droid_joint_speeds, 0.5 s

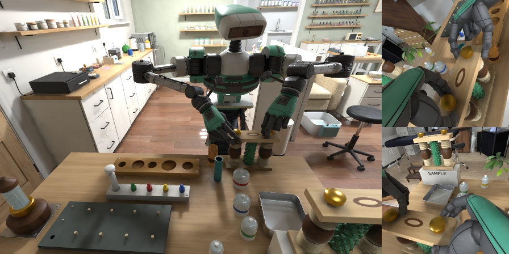R joints 103 60 -99 116 70 -32 84, 534 -61 151, 1 70 -71, 100 -1 1, 52, tips 15 13 124, 24 80 126, 6 80 125, -10 43 56, -22 42 51. L joints 107 45 -90 103 88 -60 18, 534 65 169, -1 0 -100, -74 67 1, 39, tips 15 -20 124, 23 -73 126, 7 -74 125, -10 -40 65, -21 -39 58. Torso joints 237. Base. Camera 1111 -194 530, -86 -4 -51, -3 100 -2

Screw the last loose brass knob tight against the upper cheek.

[0.00, 0.00, 0.00, 0.00, 0.00, 0.00, 0.00, 0.61, 0.000, 0.000, 0.000, 0.000, 0.000, 0.000, 0.000, 0.000, 0.000, 0.000, 0.000, 0.000, 0.000, 0.000, 0.000, 0.19, -0.42, -0.17, 0.05, -0.61, -0.94, 2.21, 0.60, 0.000, 0.000, 0.000, 0.000, 0.000, 0.000, 0.000, 0.000, 0.000, 0.000, 0.000, 0.003, -0.001, 0.000, 0.002, 0.001, 0.000, 0.000, 0.000]
